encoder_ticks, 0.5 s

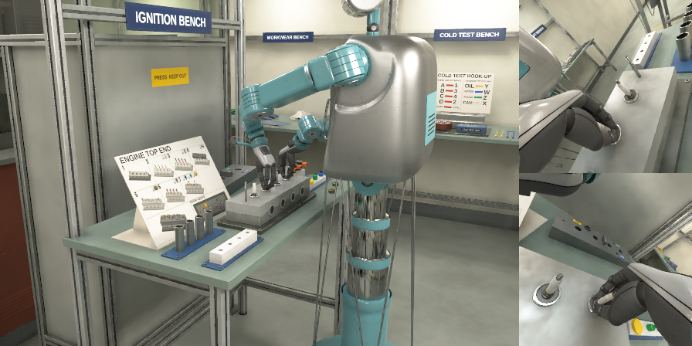R joints 14 17 -53 115 -17 -101 76, 362 -111 106, 0 0 -100, 89 -45 0, 2, tips 13 37 123, 24 58 125, 6 50 124. L joints 72 1 -105 60 100 -98 -147, 366 63 107, 0 0 -100, 88 -47 0, 6, tips 16 -35 125, 24 -55 125, 6 -57 126. Torso joints 450. Base. Camera -393 1513 572, 46 -85 -25, -88 -48 0
2207,2242,1445,3354,1854,902,2910,2,13,37,123,24,58,125,6,50,124,2863,2057,852,2727,3182,936,372,6,16,-35,125,24,-55,125,6,-57,126,450,0,0,2048

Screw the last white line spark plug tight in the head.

2215,2283,1435,3376,1899,963,2851,5,13,35,123,24,60,125,6,52,124,2854,2080,877,2728,3201,953,442,9,16,-33,125,24,-56,125,6,-59,126,450,0,0,2048
